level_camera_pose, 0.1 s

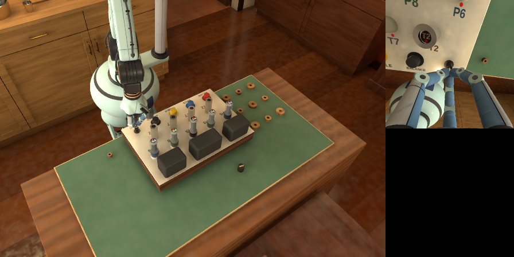R -196 878 759, -6 100 1, -96 -5 -26, 2, tips 0 -10 147, 8 4 146, -8 4 146. Base. Camera 999, 2 77 64, 100 -3 0
R451720440494600501404495474002t500500500i500500500m500500500 B500500500

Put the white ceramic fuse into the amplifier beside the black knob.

R451721440494600501404494474000t500505498i494497496m506496496
